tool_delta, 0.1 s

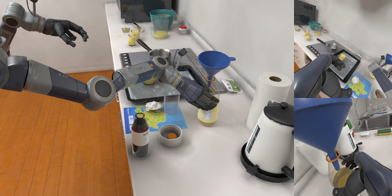R 247 543 836, 78 56 27, 33 0 -94, 70, tips 15 5 124, 21 89 125, 3 91 125, -13 89 122, -28 86 110. L -268 349 937, 74 57 -34, -42 0 -91, 59, tips 15 -10 124, 23 -84 125, 6 -84 125, -10 -41 66, -22 -39 59. Camera 678, 0 55 83, 100 1 0

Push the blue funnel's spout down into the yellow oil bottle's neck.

R491500504500500500485t502538493i499480499m501488499r501495500l500500500 L500500500t500500500i500500500m500500500l501500500
